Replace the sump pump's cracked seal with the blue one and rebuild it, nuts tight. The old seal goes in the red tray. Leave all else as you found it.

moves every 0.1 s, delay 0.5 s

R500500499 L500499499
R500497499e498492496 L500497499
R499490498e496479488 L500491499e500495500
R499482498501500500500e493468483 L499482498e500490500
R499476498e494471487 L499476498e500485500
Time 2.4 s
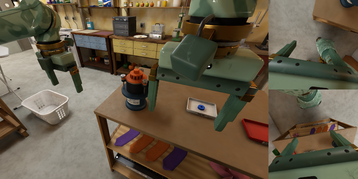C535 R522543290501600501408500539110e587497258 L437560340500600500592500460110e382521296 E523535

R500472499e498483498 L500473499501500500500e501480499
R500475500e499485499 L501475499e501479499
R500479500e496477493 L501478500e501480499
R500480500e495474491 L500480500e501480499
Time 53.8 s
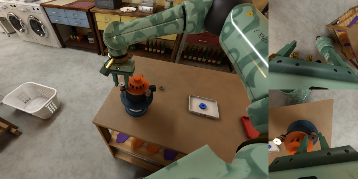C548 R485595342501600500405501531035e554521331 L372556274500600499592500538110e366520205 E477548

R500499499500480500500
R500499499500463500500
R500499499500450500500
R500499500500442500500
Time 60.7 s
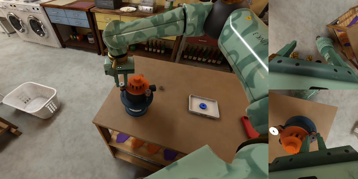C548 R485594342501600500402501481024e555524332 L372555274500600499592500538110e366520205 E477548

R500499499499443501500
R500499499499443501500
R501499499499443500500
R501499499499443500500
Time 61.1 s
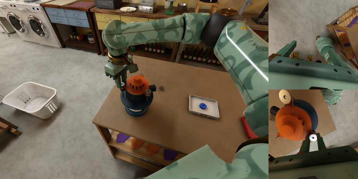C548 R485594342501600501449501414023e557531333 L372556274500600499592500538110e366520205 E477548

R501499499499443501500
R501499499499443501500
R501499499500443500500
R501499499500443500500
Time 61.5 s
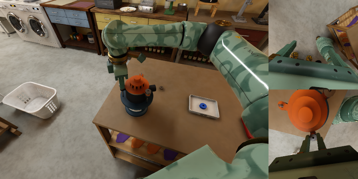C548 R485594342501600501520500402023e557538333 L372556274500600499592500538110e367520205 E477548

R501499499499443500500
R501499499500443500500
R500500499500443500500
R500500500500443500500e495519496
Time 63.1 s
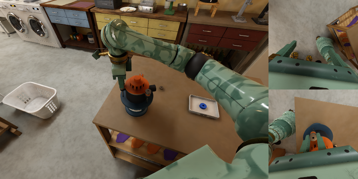C548 R485594342501600500496500600023e554558330 L372556274500600499592500538110e367520205 E477548

R501484500500507500500
R502477501500515500500
R505473503500527500500
R509474506500539500500
R514480512500548500500
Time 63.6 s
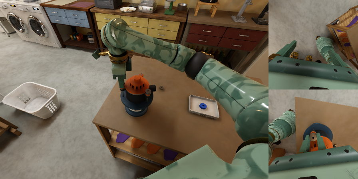C548 R485593342501600500496500600023e554558330 L372556274500600499592500538110e366520205 E477548

R519487517500551500500
R524494521500552500500
R528501524500552500500
R531508528501553500500
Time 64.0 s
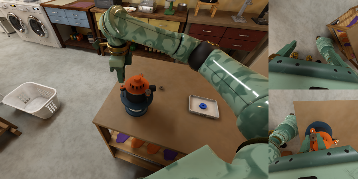C548 R486584343501600500518499598023e555548332 L372556274500600499592500538110e367520205 E477548

R534513531501553500500
R536518533500552500500
R538523534500552500500
R538528534501552499500
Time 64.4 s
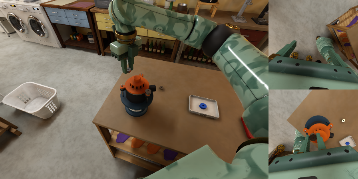C548 R494579350501600500579499561023e563538333 L372556274500600499592500538110e366520205 E477548

R537531533501551499500
R536534533500550500500
R535535532501550500500
R533539530501550500500
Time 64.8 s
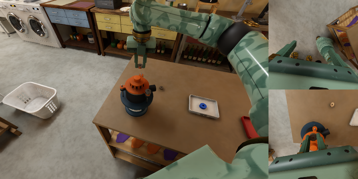C548 R508584363501600500599499488023e573536331 L372556274500600500592500538110e366520205 E477548

R531541528501551500500
R528543526501552500500
R524544523501552500500
R519544518501551500500
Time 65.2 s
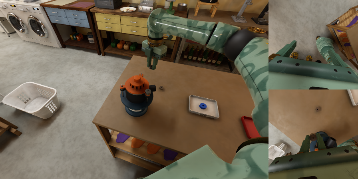C548 R524597377501600499563499423023e578541329 L372556274500600500592500538110e366520205 E477548

R514543514501550500500
R508540509500542500500
R504535505500531500500
R500526502501518500500
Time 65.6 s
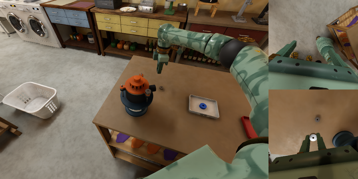C548 R538615389501600500492500400023e577547329 L372556274500600500592500538110e366520205 E477548

R499518500501508500500
R499510500
R499505500
hold
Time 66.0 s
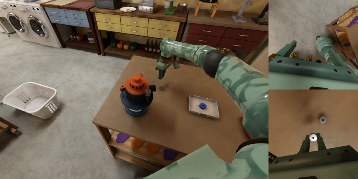C548 R545633395501600500429501430023e567556330 L372556274500600500592500538110e366520205 E477548

R499501499
hold
hold
R499501499500500500511
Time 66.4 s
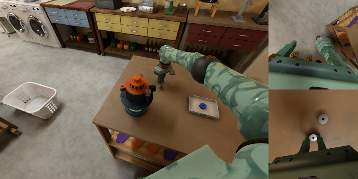C548 R545642396501600500418501443023e559562329 L372556274500600499592500538110e366520205 E477548

hold
hold
hold
hold
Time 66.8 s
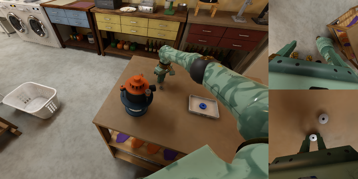C548 R545642396501600500418501443023e559562329 L372556274500600499592500538110e366520205 E477548

R500496499
R500492499
R500481499500502500500
R500470498500503500503
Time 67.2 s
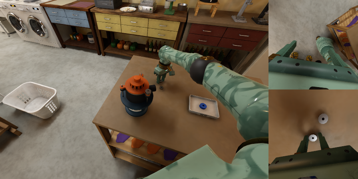C548 R545642396502600500418501443034e559562329 L372556274500600499592500538110e366520205 E477548

R498458494499507501500e529474502
R496450489499511501500e531469500
R492447481499514500500e532469497
R489448474499516500500e530470495
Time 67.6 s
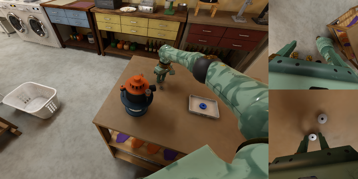C548 R545640395502600500418502443034e561561329 L372556274500600499592500538110e366520205 E477548

R485452468499516500500
R483456463499516500500
R481461459499516500500
R479464455498516500500
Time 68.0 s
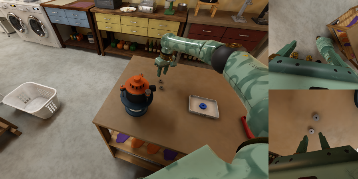C548 R544624394501600500412501452037e573551329 L372556274500600499592500538110e366520205 E477548

R478467453498516500500
R477471451498516500500
R476475450499517500500
R476479449499518500500
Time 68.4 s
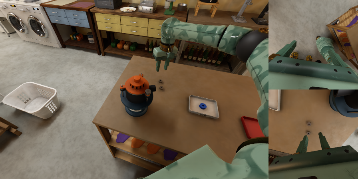C548 R538604381501600501404502473037e585539327 L372556274500600499592500538110e366520205 E477548

R476484449499520500500
R477490451499522500500
R481497460498522500500
R486502471498520500500
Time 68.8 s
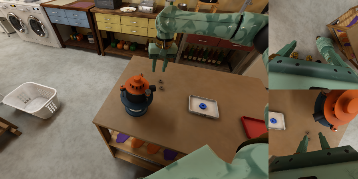C548 R527589360501600501400501500037e590531324 L372556274500600499592500538110e366520205 E477548

R491504482499515500500
R495504491500509500500
hold
hold
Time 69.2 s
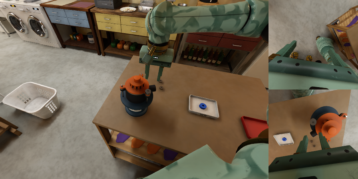C548 R518583339501600501404501529037e589523324 L372556274500600499592500538110e366520205 E477548

hold
hold
hold
R501500500
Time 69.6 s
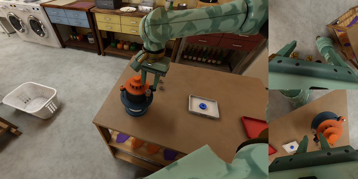C548 R514585333502600501412501547037e586520325 L372556274500600499592500538110e366520205 E477548

R501500500500501500500
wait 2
R500503500
R500507500500501501500
R500514500500502501500
R500518500500502500500
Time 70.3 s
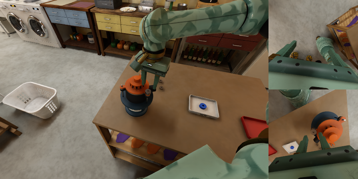C548 R514585333501600500412501547037e586520325 L372556274500600499592500538110e366520205 E477548

R500518500
R500515500500501500500
R500511499
R500506499
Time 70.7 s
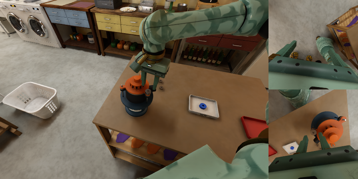C548 R514586333501600500412501548037e586521325 L372556274500600499592500538110e366520205 E477548

hold
hold
R500500500500500500463
hold
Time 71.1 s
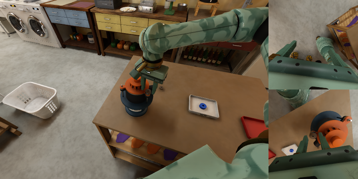C548 R514593333501600500413501550037e585525326 L372556274500600499592500538110e366520205 E477548

hold
hold
hold
hold
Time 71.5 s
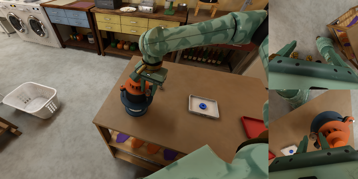C548 R514595333501600500413501550037e585526326 L372556274500600499592500538110e366520205 E477548

R500499500500481500500
R500499500500462500500
R500499500500449501500
R500499500500443501500
R501499500500440501500
R501499500500439501500
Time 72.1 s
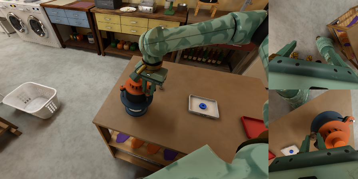C548 R514595333501600500413501550024e585526326 L372556274500600499592500538110e366520205 E477548

R501499500500439500500
R501499500500439500500
R502499500500439500500
R502499500499439500500
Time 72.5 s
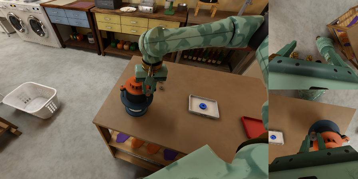C548 R514595333501600500401501484024e586530326 L372556274500600499592500538110e366520205 E477548

R502499501499439500500
R502499501500439500500
R502499501500439500500
R501499501500439500500
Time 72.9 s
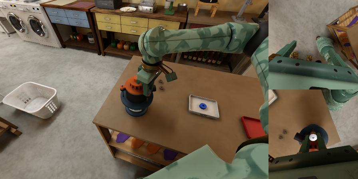C548 R514595333501600500451501413024e586535326 L372556274500600500592500538110e367520205 E477548

R501499501500439500500
R501499501500439500500
R501499501500439501500
R501499501500439501500
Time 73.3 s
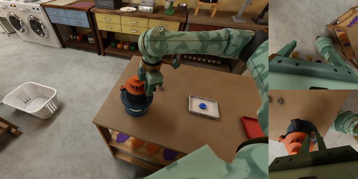C548 R514595333501600500538499407024e586540326 L372556274500600500592500538110e366520205 E477548

R501500501500439500500
R501500501500439500500
R501500501500439501500
R501500501499439501500e498518497
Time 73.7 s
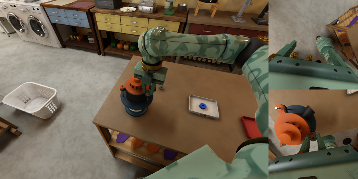C548 R514595333502600500596499472023e586545326 L372556274500600500592500538110e366520205 E477548

R502500501499445500500
R502500501500454500500
R501500501500472500500
hold
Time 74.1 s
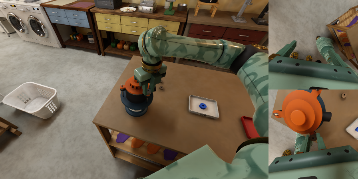C548 R514595333501600500582499558023e585550326 L372556274500600500592500538110e367520205 E477548

hold
hold
R502500501500500500511
hold
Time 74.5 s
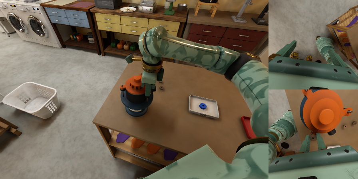C548 R514595333501600500516500599023e584557325 L372556274501600500592500538110e367520205 E477548

R501500501500501500500
hold
R500499499500503500500
R500499499500519500500
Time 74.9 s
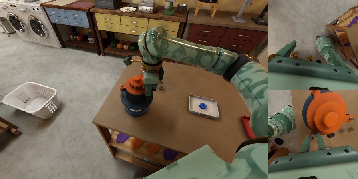C548 R514595333501600500506500600023e584557325 L372556274500600500592500538110e367520205 E477548

R500499499500537500500
R500500500500550500500
R500500500500557500500e503488502
R500499499501561500500
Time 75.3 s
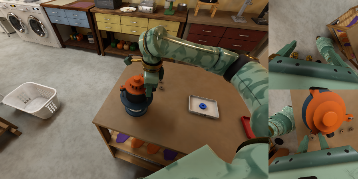C548 R514595333501600500507500600034e584557325 L372556274500600499592500538110e366520205 E477548

R500499499500561500500
R500499499500561500500
R501500500500561499500
R501499500500561499500
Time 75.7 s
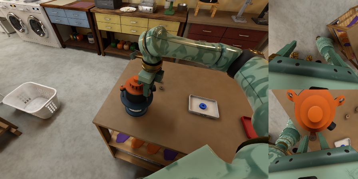C548 R514595333501600500560499580034e585553325 L372556274500600499592500538110e366520205 E477548

R500499500500561500500
R500499499500561500500
R500500499500561499500e499490501
R500500500500561499500
